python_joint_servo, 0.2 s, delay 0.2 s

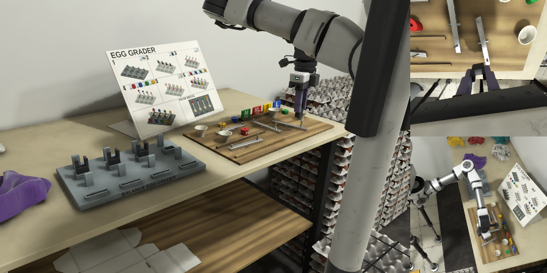R joints -31 105 102 113 80 73 -107, 655 -186 96, 0 -1 -100, 46 -89 1, 28. Torso joints 649. Base. Camera -153 518 423, 84 -38 -39, -41 -91 1
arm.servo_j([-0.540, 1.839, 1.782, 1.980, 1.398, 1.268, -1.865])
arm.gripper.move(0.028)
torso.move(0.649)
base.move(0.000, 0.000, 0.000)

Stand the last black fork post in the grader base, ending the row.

arm.servo_j([-0.826, 1.867, 1.766, 2.093, 1.399, 1.255, -1.629])
arm.gripper.move(0.020)
